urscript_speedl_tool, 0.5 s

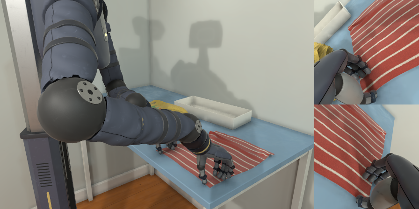R 150 426 624, 4 100 2, 82 -4 57, 36, tips 14 21 125, 21 72 125, 4 73 125, -12 73 122, -28 75 109. L 25 427 803, 3 100 2, -82 4 -57, 35, tips 15 -22 124, 21 -72 125, 4 -72 125, -13 -73 121, -28 -75 109. Base. Camera 442, -1 30 95, 100 2 0

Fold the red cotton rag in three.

speedl(in_tool([-0.001, 0.004, 0.001, 0.00, 0.00, 0.00]), a=5) # right
rq_move(226) # right
set_thumb([0.001, 0.038, -0.010]) # right
set_index([0.000, -0.019, -0.004]) # right
set_middle([0.002, -0.009, -0.002]) # right
set_ring([0.000, -0.012, 0.001]) # right
set_little([0.000, -0.011, 0.000]) # right
speedl(in_tool([0.000, -0.004, -0.001, 0.00, 0.00, 0.00]), a=5) # left
rq_move(233) # left
set_thumb([0.004, -0.045, -0.011]) # left
set_index([0.000, 0.025, -0.004]) # left
set_middle([0.000, 0.012, -0.002]) # left
set_ring([0.000, 0.010, 0.000]) # left
set_little([0.000, 0.010, 0.000]) # left
set_base([0.000, 0.000, 0.000])
